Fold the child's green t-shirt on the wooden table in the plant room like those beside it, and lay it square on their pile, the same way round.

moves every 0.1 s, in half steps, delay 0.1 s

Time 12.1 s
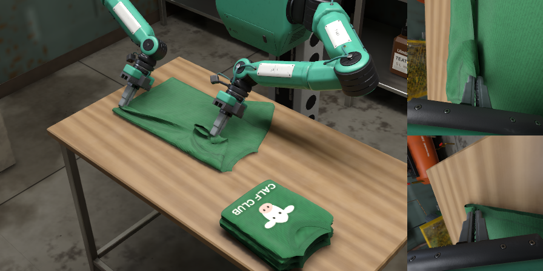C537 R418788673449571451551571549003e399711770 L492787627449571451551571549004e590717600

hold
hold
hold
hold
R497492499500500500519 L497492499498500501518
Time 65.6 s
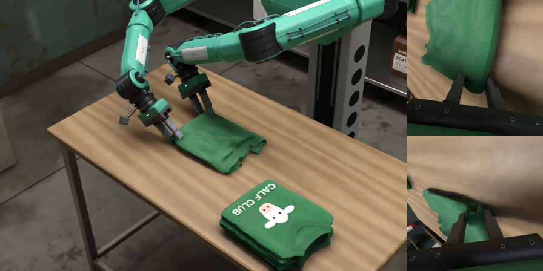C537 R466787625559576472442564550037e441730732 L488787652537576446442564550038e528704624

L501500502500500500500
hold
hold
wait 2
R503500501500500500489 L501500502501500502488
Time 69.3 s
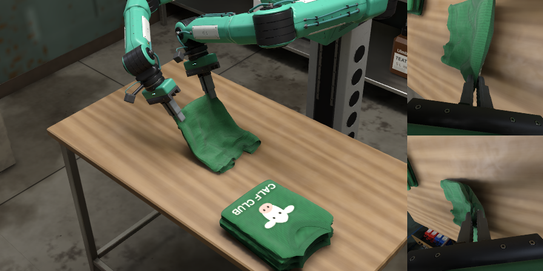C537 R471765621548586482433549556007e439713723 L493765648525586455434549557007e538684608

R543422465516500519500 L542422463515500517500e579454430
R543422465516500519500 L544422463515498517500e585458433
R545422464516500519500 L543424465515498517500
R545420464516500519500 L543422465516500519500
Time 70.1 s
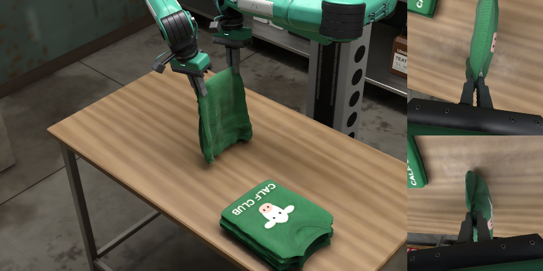C537 R488733606523597503425516564007e455686695 L510733633500597476425516564007e576667582

R528430480511500513500 L525432479511500513500
R522436485510500511500 L523436484509498509500
R517444489506500508500 L519444488505500506500
R513452494505500506500 L512452492504500504500
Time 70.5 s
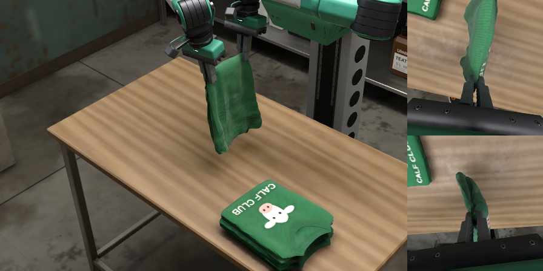C537 R494718600513598512424502565007e468674684 L517718627491598485424502565007e594663576

R506462499 L505464497
R504472500 L504472498
R501484502 L501484502
hold
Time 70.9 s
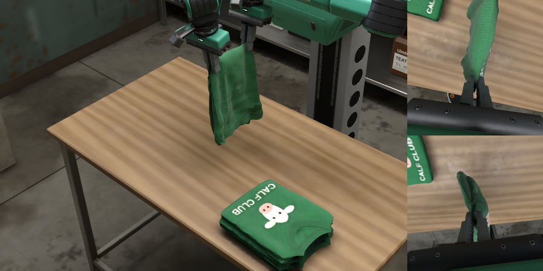C537 R496711599511598513424500565007e472670682 L518711626489599487424500565007e597661576

hold
hold
hold
hold
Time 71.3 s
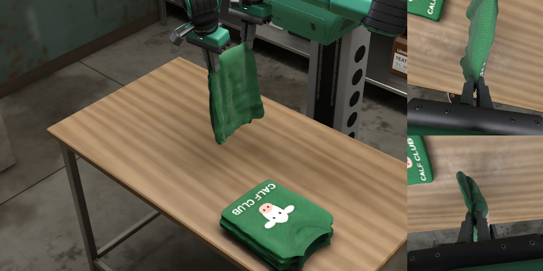C537 R496710599511598513424500565007e472671682 L518710626489599487424500565007e597661576

R499498507 L501498506
L499498507501500502500
hold
hold
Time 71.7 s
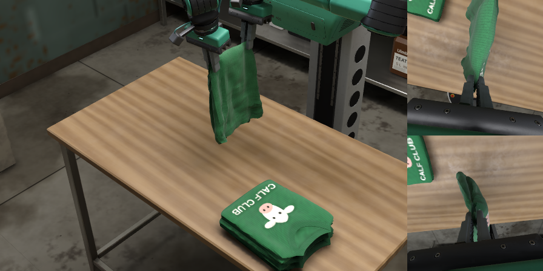C537 R496710599511598513424500565007e471671682 L518711627489599487424500565007e597662576

hold
hold
hold
hold
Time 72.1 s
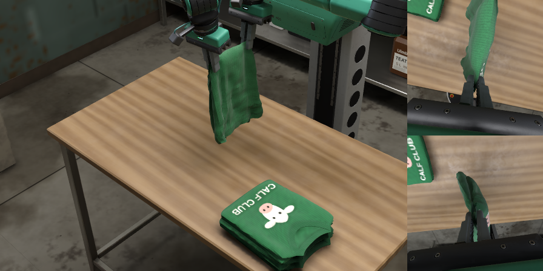C537 R496710599511598513424500565007e471671682 L518711626489599487424500565007e597662576

hold
hold
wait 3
R496498506500508500500 L505500497500508500500
R495498509500518500500 L512500492500518500500
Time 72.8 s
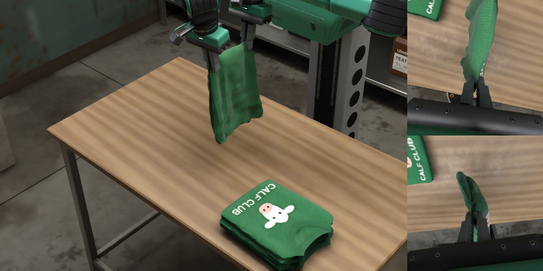C537 R496710599511598513424500565007e471671682 L518711626489599487424500565007e597662576

R494500510500524500500 L514498488500524500500
R494500510500526500500 L514498488500524500500
R493498512500526500500 L514498488500526500500
R493498512501526502500 L515498486500528500500
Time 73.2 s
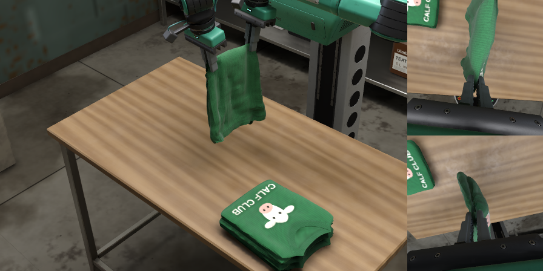C537 R494711600514598511436500577007e468671685 L521711623487599489436500577007e601664574

R494498514501528502500e487494513 L515498486500528500500e532512493
R495498513500530500500e486494516 L514498484500528500500
R496498515500530500500 L513498482498530501500
R495500516500532500500 L513500482500532500500
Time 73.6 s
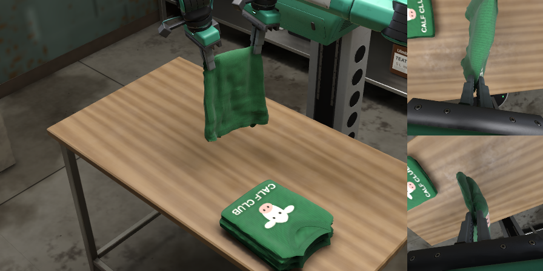C537 R493711603515598508453500589007e465670688 L524711619485599493454499589007e608667573

R496500515500532500500 L513500480500532500500
R497498517500532500500 L512498479500532500500
R500498518500534500500 L511498477500534500500
R500498518502536499500 L509498478500534500500
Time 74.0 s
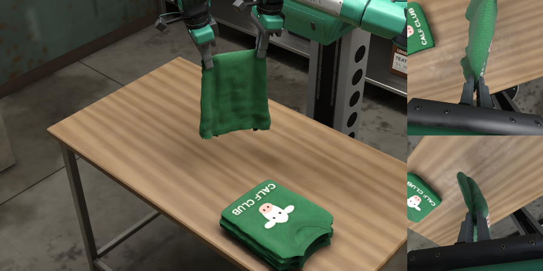C537 R493711605517599505475500597007e461669692 L526711615483598497476499597007e614671571

R503498519502536499500 L509498478500534500500
R503498519502536499500 L508500476500536500500
R505498520500536500500 L505498475500536500500
R507498519500536500500 L504498476500536500500
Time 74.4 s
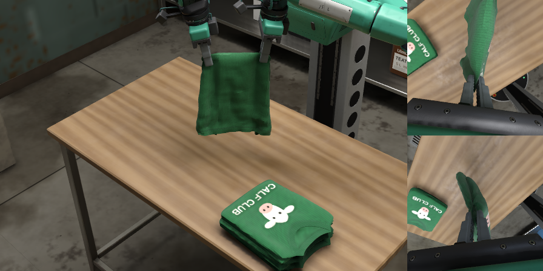C537 R493711608518598501500499600007e458668696 L528711609483598501501499600007e620675570

R508500521503538501500 L504498476502536499500
R508500521502538499500 L503500474502538499500e511508499
R510500520502538499500 L501500475500538500500e506508499
R512498519502538499500 L499498476500538500500e499512498
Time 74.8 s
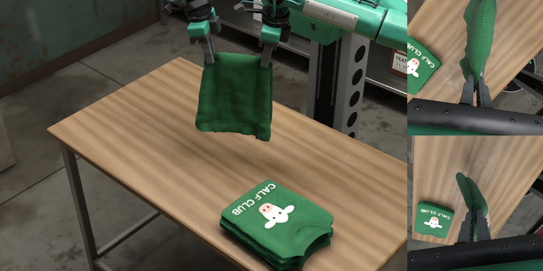C537 R495712612517598497530498595007e454666702 L528711602484598507530498595007e623678570

R516498519502538499500 L497498477500538500500e496514497
R515498517500538500500 L495498476502538499500e492512497
R518500518502538499500e498482514 L493498477502538499500e488510499
R517498516502538499500 L494498479500538500500e486508498
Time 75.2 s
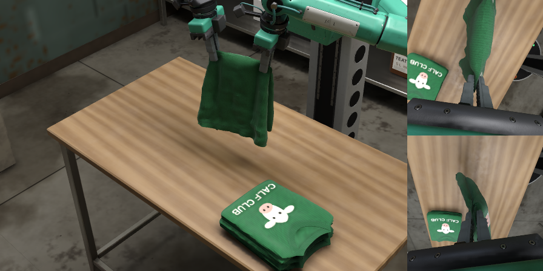C537 R498712615516598493555497583007e453663705 L527711597487598513555496583006e622680569

R521498514501540497500 L492498479500538500500e486506498
R521500514501540497500 L490498480500540500500
R522500513502538499500 L488500481501538497500
R523498511502538499500 L487498482501538497500
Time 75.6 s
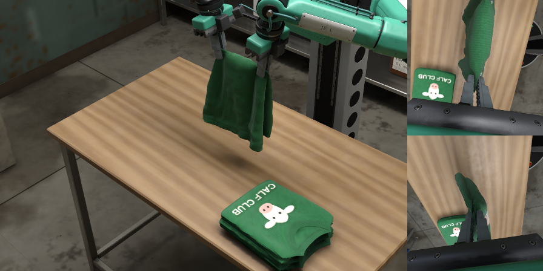C537 R502712618515598490574495567007e453660707 L526711592491598516574496567006e620681569

R525498510501538497500 L488498484501538497500
R525498510501538497500 L488498484500538500500
R525498510501538497500 L487498487499536498500
R526498507501536497500 L486498489501536497500
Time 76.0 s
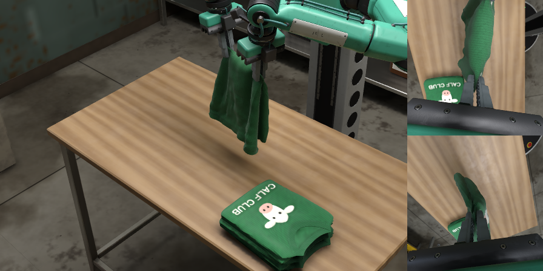C537 R507712619514598487589493545007e454656708 L523712588497598518589494545006e615682569

R527498505499536498500 L484498490501536497500
R526500503499536498500 L484498490499536498500e466496503
R526500503501536497500 L485498492499536498500e471482505
R526498503501536497500 L486498494499536498500e472472507
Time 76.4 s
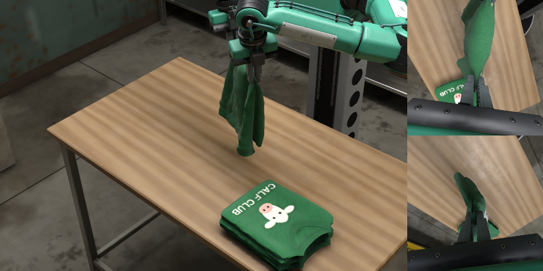C537 R512713619511598484598492521007e457652708 L520712585504598519598492520006e608683569

R526498503501534497500 L485498496499534498500e473468509
R527500500499534498500 L485498496501532497500e471470510
R525498497499534498500 L484498499501532497500e469478509
R524498495499532498500 L487498500499532498500e469480509
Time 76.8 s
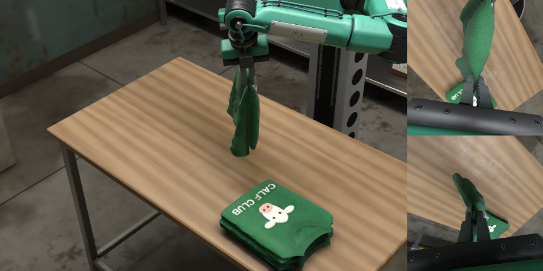C537 R518713619508598482599490493007e462646705 L516712584511598517599490493006e602675571

R522498496499530498500 L487498500499530498500e471478510
R522500496498530496500 L487498502499530498500e471482510
R522498496498528496500 L487498504499528498500e474480511
R520498495499528498500 L488498504499528498500e477478512
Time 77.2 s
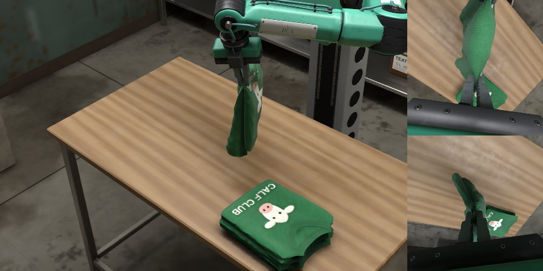C537 R523713617506598480595488472007e466643703 L513712583516598514595488472006e597671573

R520498495499526498500 L488498504499526498500e474482511
R519498493498526496500 L491498504497526499500e477492507
R516498492498524496500 L491498504497524499500e478486509
R515498495499522498500 L492498506499522498500e479478512
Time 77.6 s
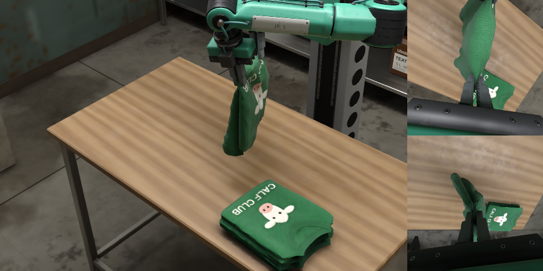C537 R526713615504598478589487457007e470641701 L511712583519598510589487457006e594668575

R511498499499514498500 L494498505499514498500e485484510
R504498503 L498498505
R499498503500502500500
hold
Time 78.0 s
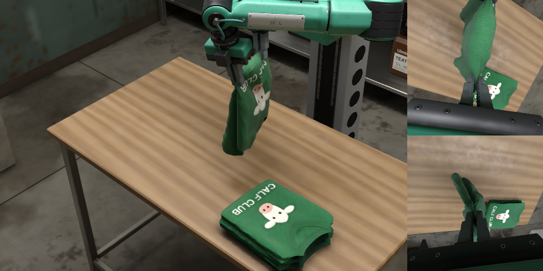C537 R528713614503597478585486450007e473639700 L510712584521598508585486449006e592665576

hold
hold
hold
hold
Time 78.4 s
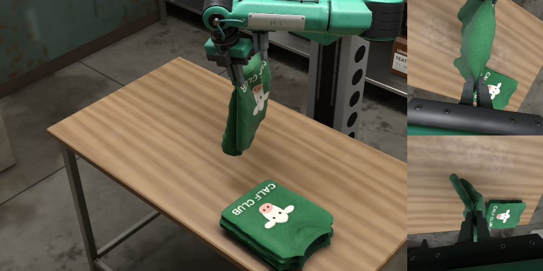C537 R528713614503598478585486450007e473639700 L511712584521598508585486450006e592665576

hold
hold
hold
hold
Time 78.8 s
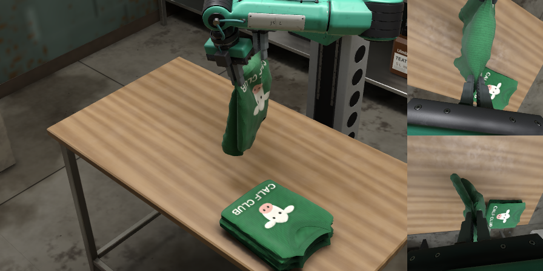C537 R528713614503597478585486450007e473639700 L510712584521598508585486450006e592665576

hold
hold
hold
hold
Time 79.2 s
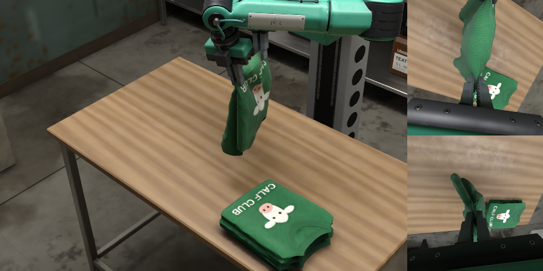C537 R528713614503597478585486450007e473639700 L510712584521598508585486450006e592665576

hold
hold
hold
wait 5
B502504500
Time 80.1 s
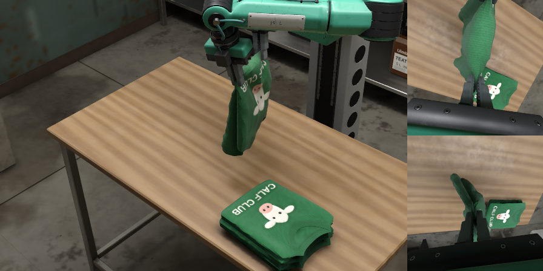C537 R528713614503597478585486450007e473639700 L510712584521598508585486450006e592665576

B506512500
B512523500
B517533500
B522541500
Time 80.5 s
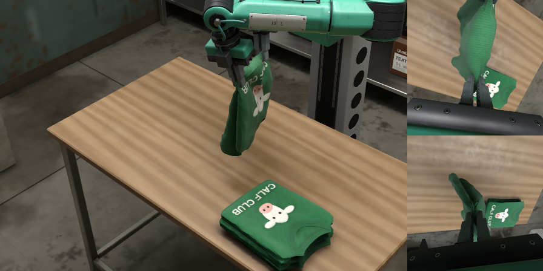C537 R529713608503597477585486450007e475639691 L512712578521598507585486450006e595665567

L504500496 B525549500
B528554499
B530559499
B532560499
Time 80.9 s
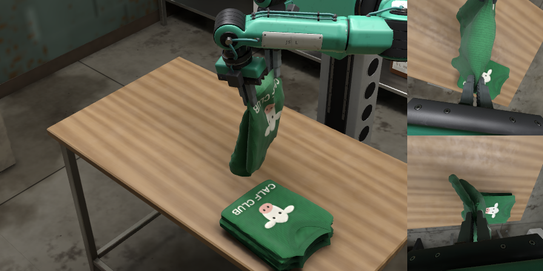C537 R535713588503597478585486450007e480639674 L518712558521598508585486450006e600665550

B532562500
B531559500
B529556500
B526550499
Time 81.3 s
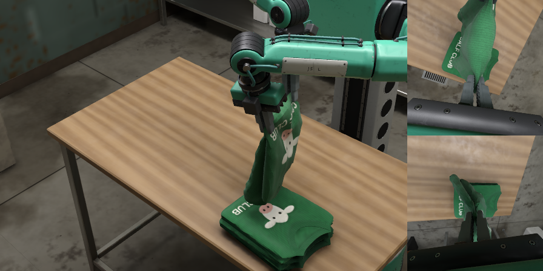C537 R543713560503598478585486450007e488639647 L526712530521598508585486449006e608665523

B523544499
B518535500
B514526500
B508515500
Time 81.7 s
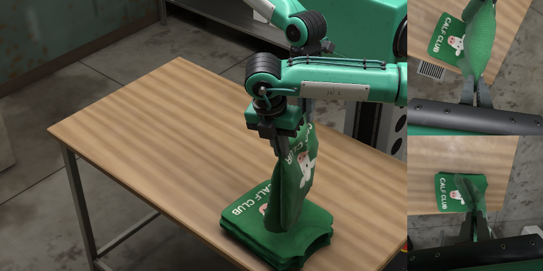C537 R549713540503598478585486450007e494639627 L531712510521598508585486449006e613665502

hold
hold
hold
hold
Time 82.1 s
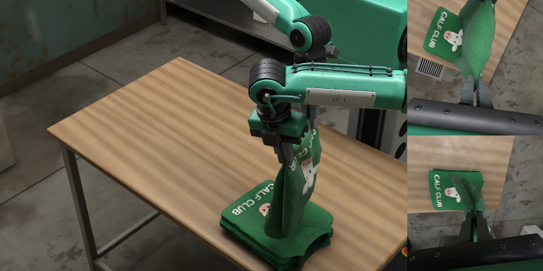C537 R550713537503597478585486450007e495639623 L532712506521598508585486449006e614665498

hold
hold
hold
hold
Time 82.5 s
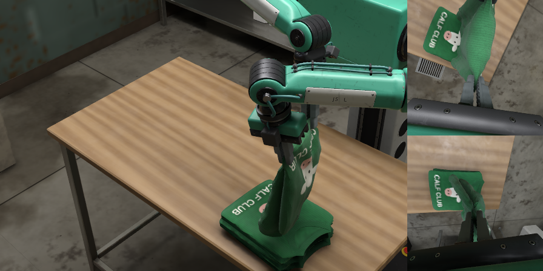C537 R550713536503598478585486450007e495639622 L532712506521598508585486449006e614665498

hold
hold
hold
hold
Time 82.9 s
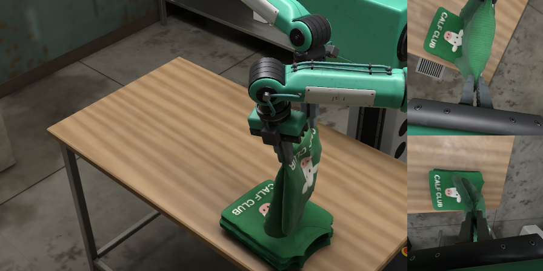C537 R550713537503597478585486450007e495639623 L532712506521598508585486449006e614665498

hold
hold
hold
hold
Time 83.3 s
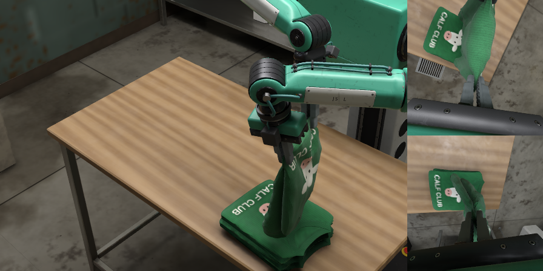C537 R550713536503598478585486450007e495639623 L532712506521598508585486449006e614665498

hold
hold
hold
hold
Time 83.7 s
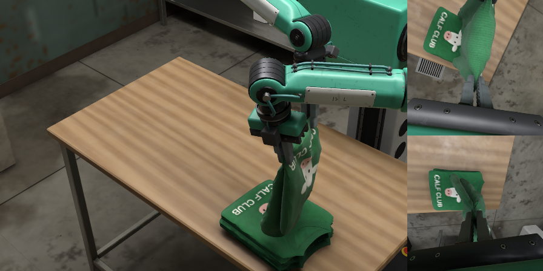C537 R550713536503597478585486450007e495639623 L532712506521598508585486449006e614665498

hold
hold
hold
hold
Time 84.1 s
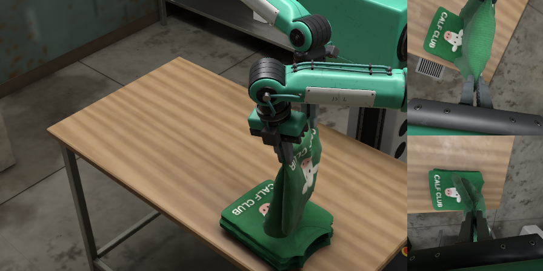C537 R550713536503597478585486450007e495639623 L532712506521598508585486449006e614665498

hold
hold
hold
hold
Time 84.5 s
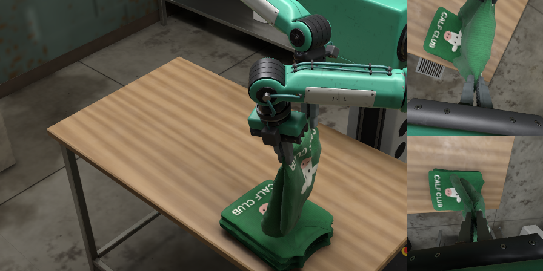C537 R550713536503597478585486450007e495639623 L532712506521598508585486449006e614665498

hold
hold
R504498498499502498500 L504498500499502498500
R512498492498506496500 L507498496498504496500
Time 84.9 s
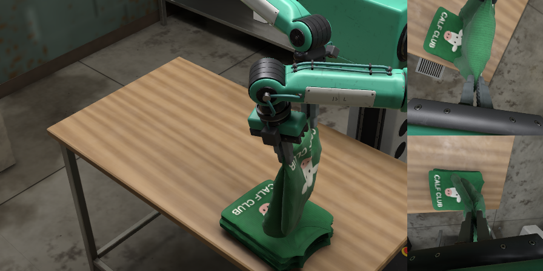C537 R550713536503597478585486449007e495639623 L532712506521598508585486449006e614665498

R522500482495510494500 L513498489496510496500e499494503
R530500474494512492500 L518498482494514492500e501484506
R537500466493516490500 L522500476493516490500e498474510
R543502461493520490500 L522502473492518488500e496474511
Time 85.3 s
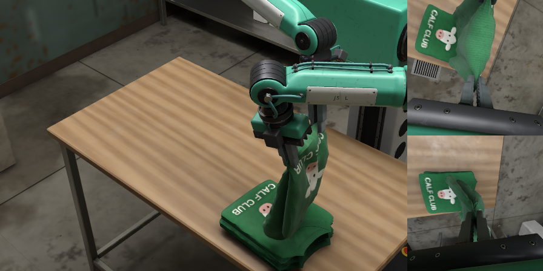C537 R555713531506597475581480444007e497640620 L535712502526597503580481444006e615663499

R547506455490520489500 L529504468490520489500e503474510
R550508448490518489500 L533506463490520489500e507484505
R549512447489518487500 L537510462490518489500e511496499
R548518449488516488500 L535516463490514489500e509504496
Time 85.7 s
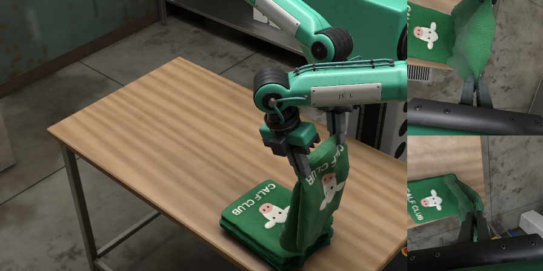C537 R565715521509594468571471435007e505641613 L541714495533594493570471435006e616658500

R541524457488512490500 L531526467490510489500
R537530466488508490500 L529532472488508490500
R525538474489506492500 L523538480489506492500
R518544482492504493500 L517542485492504493500
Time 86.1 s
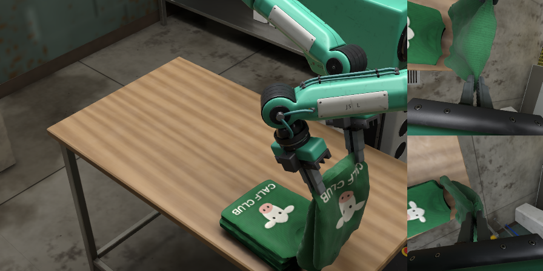C537 R573721512513591460563461433007e511645606 L548720487539591484563461433006e619659499

R513548489492502493500 L512548492494502492500
R507548496493502495500 L505550497493502495500e485518496
R501546502496500496500 L501544502494500496500e481516498
R498538505496500496500 L498536505496500497500e479516499
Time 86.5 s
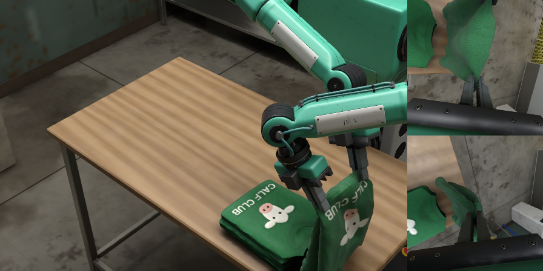C537 R575732509516588456560456434007e512649602 L550731485542588479560455434006e619663498

R495528509 L495528509496500497500
R494518510496500497500 L494520510
R497508508 L496508506
hold
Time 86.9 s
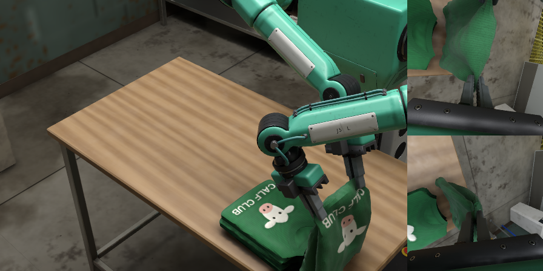C537 R574738510519587454560453435007e511651602 L549736486544587477559453435006e616665498

R502498504 L502498504
hold
hold
hold
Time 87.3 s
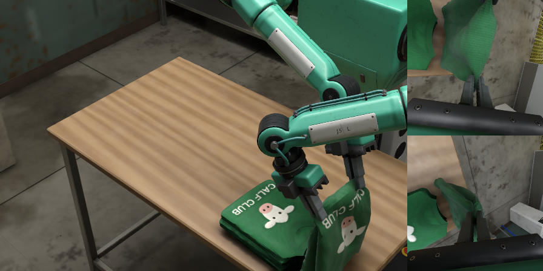C537 R575738510519587454560453435007e511651602 L549736486544587477559453435006e616665498

R499496503 L499496503
R499496503
L499496503
R499498503
hold
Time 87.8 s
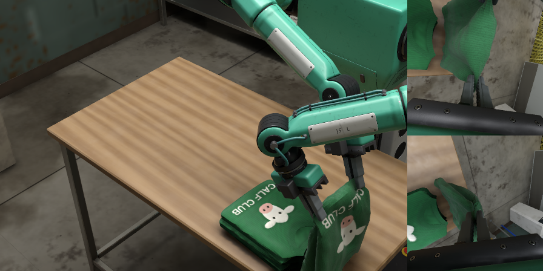C537 R575738510519587454560453435007e511651602 L549736486544587477559453435006e616665498

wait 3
R495498509497502499500 L494498510499500498500
R488500517496502497500 L488498517496500497500
R480500523496500496500 L481500525496500496500
R474500529496500496500 L476500528496500496500
